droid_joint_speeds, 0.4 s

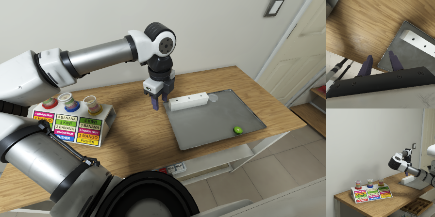R joints -53 111 69 126 61 94 62, 573 -98 155, 1 1 -100, 64 -77 0, 46. Torso joints 567. Base. Head -15 49. Camera 245 -20 506, 64 -17 -75, -26 -97 0

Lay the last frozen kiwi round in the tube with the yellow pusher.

[0.68, -0.07, 0.13, 0.02, 0.13, -0.05, -0.27, 0.58, 0.003, 0.000, 0.000, 0.000, 0.00, 0.00]
